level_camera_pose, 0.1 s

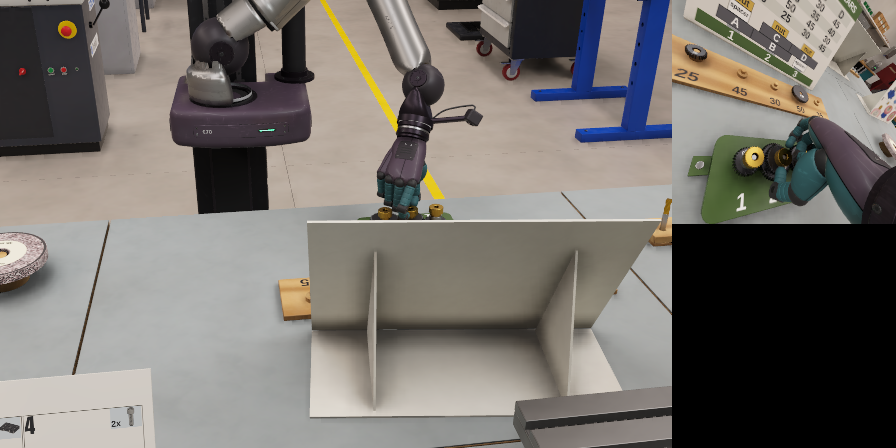R 131 653 1275, 0 100 0, -35 0 -94, 19, tips 17 23 106, 17 71 107, 6 43 74, -10 41 65, -21 39 59. Base. Camera 699, 0 47 88, 100 0 0
R533663569500600500465500406019t500500500i500500500m500500500r500500500l500500500 B500500500

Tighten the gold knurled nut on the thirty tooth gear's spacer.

R534662569500600500465500406019r500499501
